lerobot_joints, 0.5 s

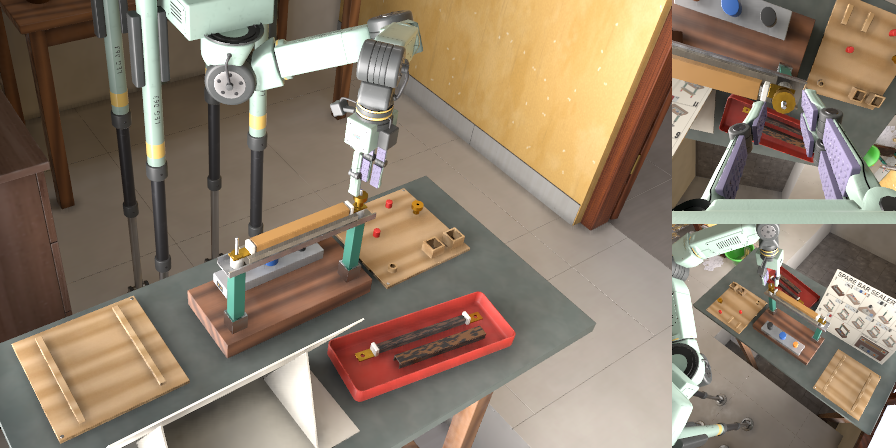R joints -57 110 67 98 66 108 113, 683 30 286, 0 0 -100, -31 95 0, 36. Torso joints 619. Base. Camera 1525 -690 1166, -58 46 -67, 55 83 10
{"j1.pos": -56.9, "j2.pos": 110.1, "j3.pos": 67.4, "j4.pos": 97.5, "j5.pos": 66.0, "j6.pos": 108.2, "j7.pos": 113.4, "grip.pos": 30, "t1.pos": 618.8, "forward.pos": 0.0, "left.pos": 0.0, "turn_left.pos": 0.0}

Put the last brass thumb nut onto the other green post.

{"j1.pos": -70.0, "j2.pos": 111.3, "j3.pos": 66.2, "j4.pos": 101.8, "j5.pos": 63.4, "j6.pos": 107.0, "j7.pos": 92.4, "grip.pos": 33, "t1.pos": 618.7, "forward.pos": -0.1, "left.pos": 0.1, "turn_left.pos": 0.0}
